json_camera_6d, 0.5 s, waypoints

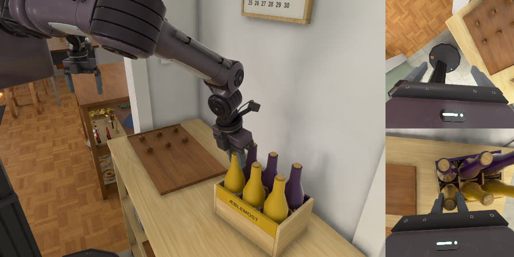R 129 94 806, 24 78 58, 59 36 -72, 28. L -412 -147 1071, 2 89 46, 98 8 -20, 110. Base. Camera 660, -3 -88 -47
{"right": {"position": [0.129, 0.094, 0.806], "rotation": [0.770, -0.513, 0.379, 0.593, 0.355, -0.723], "gripper": 0.028}, "left": {"position": [-0.412, -0.147, 1.071], "rotation": [0.214, -0.458, 0.863, 0.977, 0.078, -0.201], "gripper": 0.110}, "base": [0.000, 0.000, 0.000]}

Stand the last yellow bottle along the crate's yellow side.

{"right": {"position": [0.129, 0.094, 0.806], "rotation": [0.771, -0.512, 0.379, 0.592, 0.355, -0.724], "gripper": 0.000}, "left": {"position": [-0.413, -0.148, 1.072], "rotation": [0.214, -0.457, 0.863, 0.977, 0.076, -0.202], "gripper": 0.110}, "base": [0.000, 0.000, 0.000]}
